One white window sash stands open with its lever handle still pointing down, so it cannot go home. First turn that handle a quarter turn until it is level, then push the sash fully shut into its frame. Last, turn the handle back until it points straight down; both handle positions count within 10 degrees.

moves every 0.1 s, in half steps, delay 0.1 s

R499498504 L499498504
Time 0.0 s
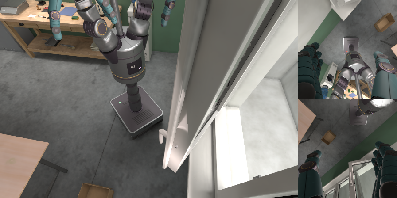C556 R428590410501600500583499556202t500381732i537616735m500616735r463616735e385538508 L539607457500600500417500444202t500620732i537383734m500383734r463383734e518543564

R503504495498500499500t500506500i500494500m500494500r500494500
R509512483494498495500t500511500i500489500m500489500r500489500
R520526463491496490500t500511500i500489500m500489500r500489500 L499496502
R532542440487494485500t500509499i500489499m500489499r500489499
R539552428484492482500t500507499i500489499m500489499r500489499e489504483
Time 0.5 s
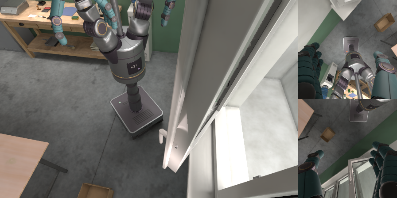C556 R433596402506600495582498558182t500393732i537603735m500603735r463603735e383538505 L539607457500600500417500443202t500620732i537383734m500383734r463383734e518543564

R542552425482492480500t500506500i500489500m500489500r500489500e492502488
R545550426479494479500t500507500i500488500m500488500r500488500e491502492
R548550429479494477500t500508500i500487500m500487500r500487500e489502493
R546550432479496477500t500508500i500488500m500488500r500488500
R548550431477496478500t500509499i500488500m500488500r500488500
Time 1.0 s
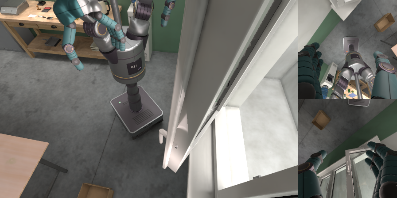C556 R445611382523596483578493563152t500404732i537584734m500584734r463584734e378540498 L539607457500600500418500443202t500620732i537383734m500383734r463383734e518543564

R550550431477496480500t500509499i500487500m500487500r500487500
R550552431477496480500t500510500i500488500m500488500r500488500
R553552432477496478500t500510500i500488500m500488500r500488500
R551552433475498478500t500511500i500488500m500488500r500488500
R552554436475498478500t500512500i500488500m500488500r500488500
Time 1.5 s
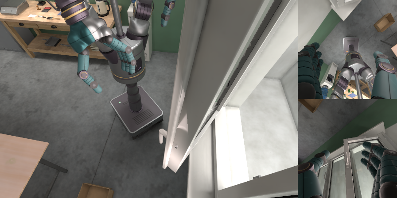C556 R460626362538587468574492566120t500417732i537565734m500565734r463565734e372543488 L539607456500600500417500443202t500620732i537383734m500383734r463383734e518543564

R553556438475500478500t500512500i500488500m500488500r500488500
R551558441473500479500t500512500i500488500m500488500r500488500
R552560443471502479500t500511500i500488500m500488500r500488500
R549560448471504481500t500512500i500490500m500490500r500490500
R545558455474504483500t500512500i500495500m500495500r500495500
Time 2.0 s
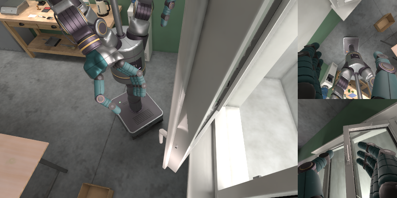C556 R474642345551571452574494567085t500434732i537548735m500548735r463548735e367548475 L539607456500600500417500443202t500620732i537383734m500383734r463383734e518543564

R538548468476502484500t500512500i500496500m500496500r500496500
R526538482480502489500t500512500i500498500m500498500r500498500
R516526491485504492500t500512500
R511516497490504495500t500504499i500497499m500497499r500497499
R506510500493502496500t500502500i500499500m500499500r500499500
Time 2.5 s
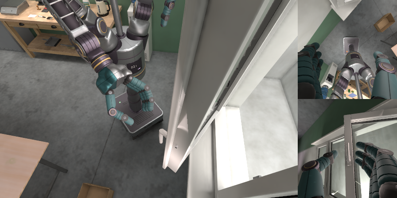C556 R482653338556558441575496567065t500450732i537544734m500544734r463544734e369551467 L539607456500600500418500443202t500620732i537383734m500383734r463383734e518543565

R504506501493502498500t500502500
R500506500t500509499i500497500m500497500r500497500
R504504499496500499500t500503500i500501500m500501500r500501500
R501508498496502499500
R504512501495502497500
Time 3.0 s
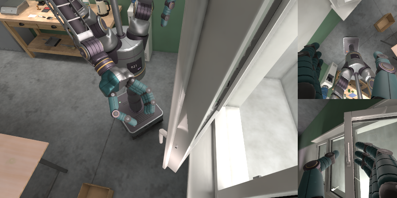C556 R483656337556555438575498566061t500454731i537543734m500543734r463543734e374550466 L539607456500600500417500443202t500620732i537383734m500383734r463383734e518543564

R509512502493502496500
R501512498491504498500
R504508499493502498500
R500504500496502499500
hold
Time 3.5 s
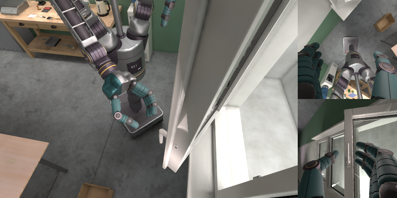C556 R484659336556550434576500565062t500453732i537544734m500544734r463544734e380549465 L539607457500600500417500444202t500620732i537383734m500383734r463383734e518543564

hold
hold
hold
R501498504
R502498501t500503500i500497500m500497500r500497500
R507500494494498495500t500508500i500492500m500492500r500492500
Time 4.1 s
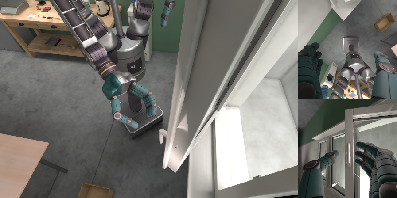C556 R484659336556550434576500565062t500454732i537544734m500544734r463544734e380549465 L539607457500600500417500444202t500620732i537383734m500383734r463383734e518543564

R514502485488494489500t500511500i500489500m500489500r500489500
R520510475482490482500t500511500i500489500m500489500r500489500
R528512469479488479500t500502500i500499500m500499500r500499500
R531514464478486475500t500509498i500496499m500496499r500496499
R533514463478486475500t500504500i500496500m500496500r500496500
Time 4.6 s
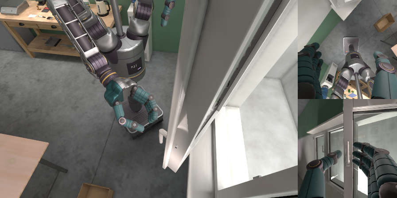C556 R490661329566534433571499570041t500464732i537533734m500533734r463533734e383557451 L539607457500600500417500443202t500620732i537383734m500383734r463383734e518543564

R533514463476486476500t500505499i500497500m500497500r500497500
R535512463476486476500t500512497i500493499m500493499r500493499
R535510464479488477500t500499500i500501500m500501500r500501500
R534508467482492480500t500505499i500497499m500497499r500497499
R529502477488494487500t500495502i500502501m500502501r500502501
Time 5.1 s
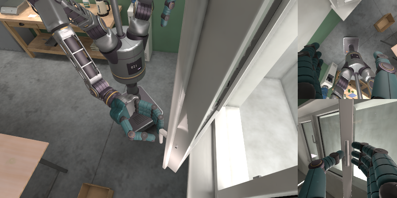C556 R500664318578507438562499578027t500473730i537528734m500528734r463528734e388574429 L539607456500600500417500443202t500620732i537383734m500383734r463383734e518543565

R519498488491496492500t500502500i500498500m500498500r500498500
R510494499t500507498i500496499m500496499r500496499
hold
Rt500495502i500501501m500501501r500501501
Rt500492503
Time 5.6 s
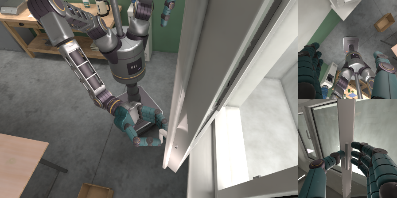C556 R503665315580500439561500580020t500477729i537525733m500525733r463525733e389578425 L539607457500600500417500443202t500620732i537383734m500383734r463383734e518543565

Rt500494502i500500501m500500501r500500501
R504494505t500498501i500496500m500496500r500496500
R504492505
Ri500496500m500496500r500496500
Ri500496500m500496500r500496500
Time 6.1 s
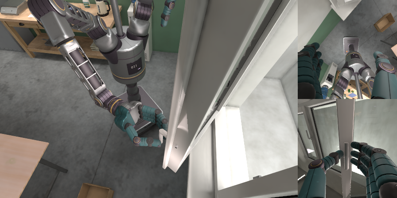C556 R504664316580500439561500580025t500470732i537524734m500524734r463524734e390578425 L539607456500600500417500443202t500620732i537383734m500383734r463383734e518543565

Ri500496500m500496500r500496500
Ri500496500m500496500r500496500
Ri500496500m500496500r500496500
Ri500496500m500496500r500496500
Ri500496500m500496500r500496500
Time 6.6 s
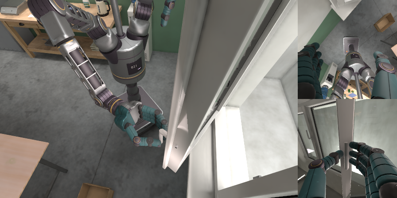C556 R504664316580500439561500580020t500470732i537518734m500518734r463518734e390578425 L539607456500600500417500444202t500620732i537383734m500383734r463383734e518543565

Ri500496500m500496500r500496500
Ri500501500m500500501r500495500
R502496506502502499500t500501500i500500499m500500499r500500499
R511494517507502494500t500507498i500497499m500497499r500498499
R524492530511500488500t500514495i500493498m500493497r500494497
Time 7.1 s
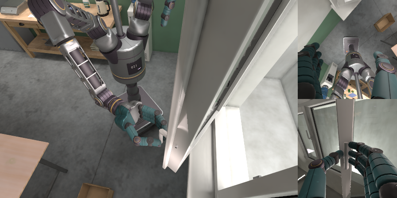C556 R504664316579500439561499579017t500470732i537516734m500515734r463515734e390577426 L539607456500600500417500443202t500620732i537383734m500383734r463383734e518543565

R533488540520498482500t500522491i500489496m500490496r500490496
R542484548526498476500t500525490m500491496
R547480553529496472500m500495498
R554476555529494472500
R558472554529492472500
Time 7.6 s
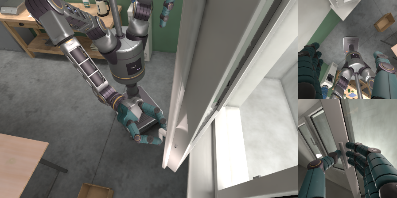C556 R506663320577499436561471574014t500464733i537505730m500505730r463512733e389576427 L538607455500600501417501444202t500620732i537383734m500383734r463383734e518543565

R557468552529492471500
R552462549528492469500
R547458546528492469500
R542454544528492469500 L500496506
R541452540528494469500
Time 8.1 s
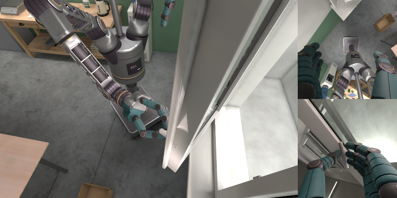C556 R510659324576498436550438561014t500463733i537505730m500505730r463509732e387575428 L539607456500600500418500443202t500620732i537383734m500383734r463383734e518543565

R539448540526494467500 L502498512
R539444539526494467500
R535440533526494467500
R533438532526494467500
R529436529526494467500
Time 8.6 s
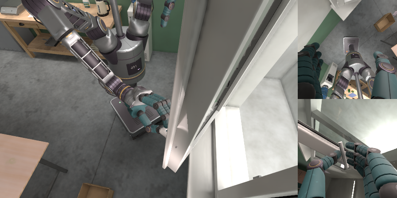C556 R513654327575497434532414540014t500462733i537505730m500505730r463509732e384573430 L539608456500600500417500443202t500620732i537383734m500383734r463383734e518543566

R526434526526494467500 L501496510
R523432522524496468500
R520430519524498468500
R517428516523498466500
R512430513523498466500
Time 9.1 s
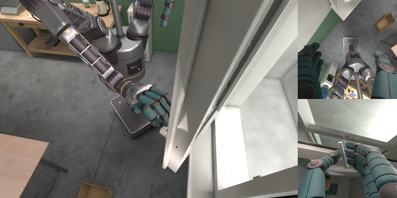C556 R514648328575497433509401514014t500462733i537505730m500505730r463509732e381572433 L539607456500600500417500443202t500620732i537383734m500383734r463383734e518543566

R511434509519498471500
R509428508510498478500
R509436510502498487500
hold
R509454508
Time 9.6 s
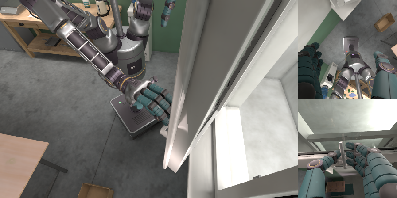C556 R515643328574497433494400498015t500461734i537505730m500505730r463506731e379570435 L539608456500600500418500443202t500620732i537383734m500383734r463383734e518543565

hold
R508456506
R513462500489498493500
R521470492484494490500
R530480481483490491500e508564437
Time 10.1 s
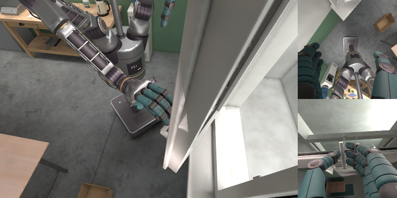C556 R516642328575495434493400500015t500462733i537505730m500505730r463505730e380573431 L539607456500600500417500444202t500620732i537383734m500383734r463383734e518542565

R539484470485488492500e511574432
R549488460485486492500e519580432
R555494454487482491500e529588429
R562500450488480493500e535596429
R566502449489480493500e545598432
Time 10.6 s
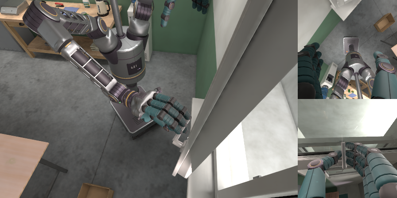C556 R528644317583483447487401510012t500466732i537506730m500506731r463507731e383592415 L539608456500600500417500443202t500620732i537383734m500383734r463383734e518542565

R569500450494480495500e554592442
R572502454498482499500t500525491e561580453
R572500455500482500500i500495498m500496498e572572462
R575500457500484500500m500495498
R575498459502486499500r500495498
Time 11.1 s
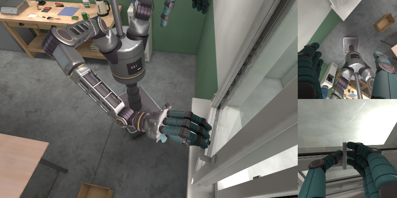C556 R547645305592479468481402511011t500469732i537509732m500509732r463508731e399613404 L539607456500600500417500443202t500620732i537383734m500383734r463383734e518543565

R572498462502488499500i500493497m500494498
R558498470500492500500
R540498480500496500500
R523498487502500499500
R512498490
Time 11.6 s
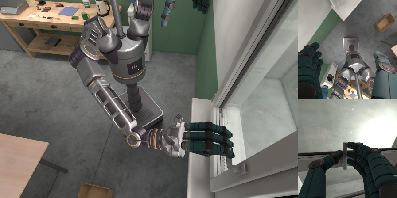C556 R564645298596479483480402508011t500470732i537510732m500509732r463509731e419627401 L540608456500600500418500443202t500620732i537383734m500383734r463383734e518543565

R507498494500504500500
R508498493
R510498493
R508498493i500495498m500495498r500496498
hold
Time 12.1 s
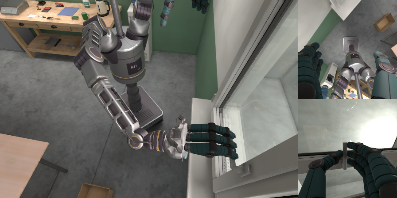C556 R565645298596479483480402508011t500470732i537510732m500510732r463509732e421629401 L539607457500600500417500444202t500620732i537383734m500383734r463383734e518543565

R507496494500502500500
R507496494
hold
hold
R505496496
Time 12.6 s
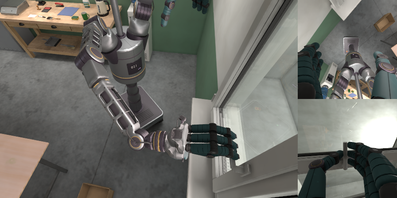C556 R566646297596479483480402507011t500472731i537511732m500511732r463510732e421629401 L539607456500600500418500443202t500620732i537383734m500383734r463383734e518543565

R507496496500502500500
R507496496500500500500
Ri500493498m500494498r500494499
R496496501i500493498m500496499 L497496505
R493502504t500511496i500496500m500495499r500497500
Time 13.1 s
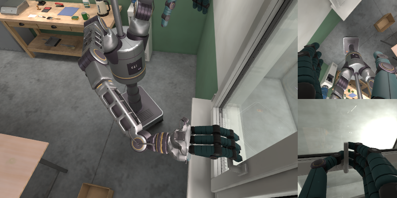C556 R568645296596479484480402508000t500484727i537505730m500508731r463505730e424631401 L540608456500600500417500443202t500620732i537383734m500383734r463383734e518543565

R497502505t500511496m500494499r500497500
Rm500493498
R499504502t500511496i500499500
Rt500505498i500505501m500499499r500505501
R497500505t500493502i500517504m500511502r500517504
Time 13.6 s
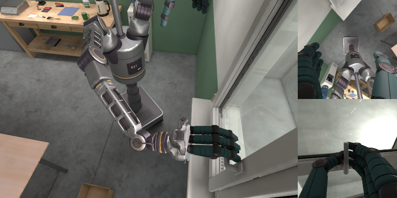C556 R567646296596479483480402508000t500486728i537502730m500509732r463502730e424631401 L539607456500600500417500444202t500620732i537383734m500383734r463383734e518543565

R496496507501500502500t500484504i500521504m500518502r500517503 L497496505
R493496511501502502500t500484504i500521503m500517502r500514502
R488496514501504504500r500514502
R484498517502504506500
R478496517502504508500r500507501
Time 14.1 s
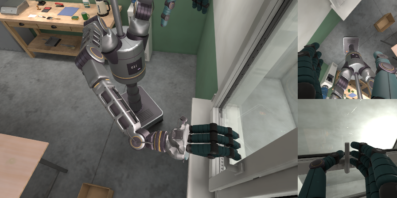C556 R566646297596481481482402507029t500471732i537527735m500527734r463524734e419625401 L539607457500600500417500444202t500620732i537383734m500383734r463383734e518543565

R477500520503504510500
R480498518503504510500
R486498517502502508500
R491496511
hold
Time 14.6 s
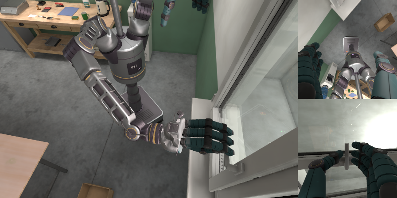C556 R561647300596487476488401505030t500469732i537528735m500528735r463528735e412615403 L539607457500600500417500443202t500620732i537383734m500383734r463383734e518543565

hold
hold
hold
R499496504
R499496502t500505500i500495500m500495500r500495500
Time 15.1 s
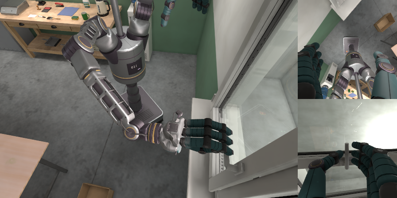C556 R561647300596488476489401505030t500469732i537528735m500528735r463528735e412615403 L539607456500600500417500444202t500620732i537383734m500383734r463383734e518543565

R498494499
R498494499t500505500i500495500m500495500r500495500
Rt500505500i500495500m500495500r500495500
Rt500505500i500495500m500495500r500495500
R499494504498500501500t500501500i500495500m500495500r500495500
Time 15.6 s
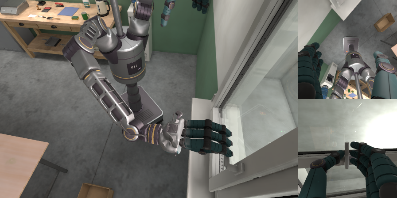C556 R561647299596488477489401505018t500475732i537522735m500522735r463522735e412616403 L539607456500600500417500443202t500620732i537383734m500383734r463383734e518543565

Rt500499500i500495500m500495500r500495500
Ri500495500m500495500r500495500
Ri500499500m500499500r500495500
R501496504t500502500i500499500m500499500r500499500
Rt500510496i500496498m500496498r500497498
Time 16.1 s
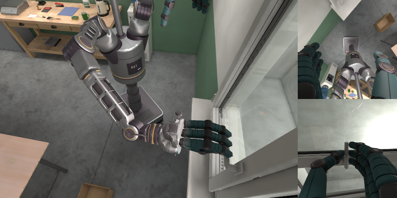C556 R560647299597488477489401506015t500474732i537517735m500517735r463516735e412616403 L539607457500600500417500444202t500620732i537383734m500383734r463383734e518543565

Rt500518493i500491496m500491496r500493496
R506496500500498500500t500524490i500487495m500488495r500488495
R514496498500496500500
R522496496500494500500t500522491r500489496
R522496496500496500500t500521491
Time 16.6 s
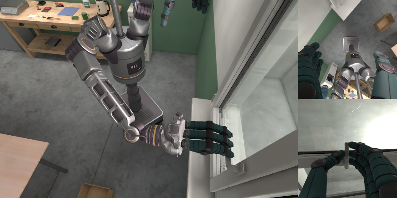C556 R563647299597488480489401505011t500477731i537516734m500516734r463516734e417619403 L539607457500600500417500443202t500620732i537383734m500383734r463383734e518543565

R516496497500498500500
R510496499
R508496500500500500500
hold
hold
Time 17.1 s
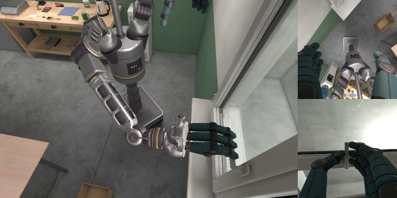C556 R565647298598488482489401505011t500477731i537516735m500516734r463516734e420622402 L539607457500600500417500444202t500620732i537383734m500383734r463383734e518543565

hold
hold
R506504500494500502500
R504512501486500502500
R504524499475502506500
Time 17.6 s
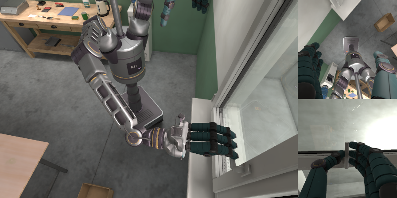C556 R565647298598488482489401510011t500477731i537518735m500516734r463515734e420623402 L539607457500600500417500443202t500620732i537383734m500383734r463383734e518543565

R503538495465502508500i500485494m500488495
R502546493462502511500i500484494m500487495
R503550491460502512500
R505554488458504513500
R504554484458506513500
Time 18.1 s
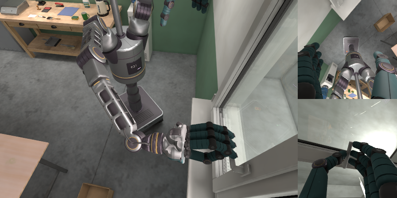C556 R564651297598487487493409541011t500483729i537531738m500522736r463514734e425632401 L539607457500600500417500444202t500620732i537383734m500383734r463383734e518543564

R503552480458506515500
R501550477459508516500
R501548475460510518500
R500544471460510518500
R499542467460512518500
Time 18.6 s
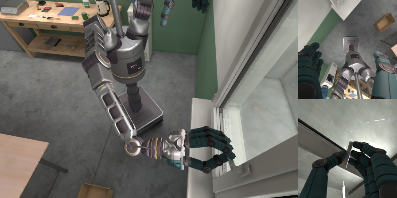C556 R564657294599492489502428569011t500484729i537531738m500523736r463514734e429639401 L539607458500600500417500444202t500620732i537383734m500383734r463383734e518543564

R498540465459514516500
R497538463459514516500e499514498
R496534459459514516500
R496532457458516515500
R495528456458518515500
